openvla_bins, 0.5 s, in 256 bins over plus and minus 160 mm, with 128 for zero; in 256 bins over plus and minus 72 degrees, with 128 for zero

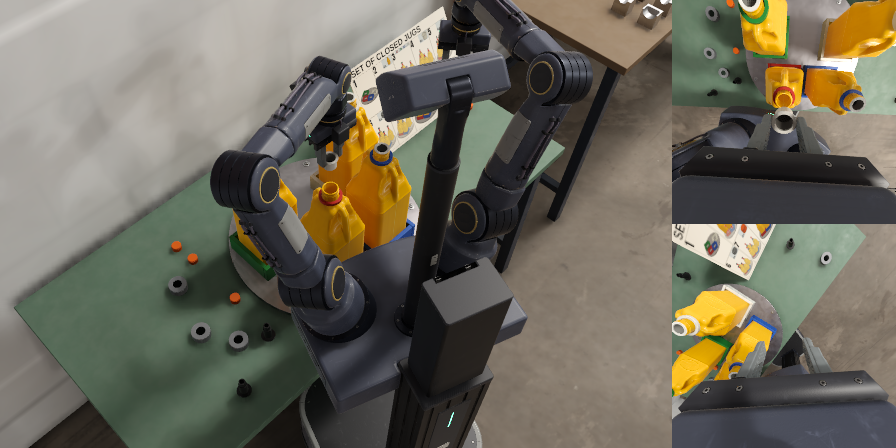R 286 -362 1647, 0 58 81, 99 9 -7, 53. L -13 -147 1514, 0 58 81, 74 -55 39, 36. Base. Camera 1620, 0 -58 -81

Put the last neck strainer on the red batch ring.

128 128 128 128 128 128 123 129 147 154 128 128 128 61 128 128 128
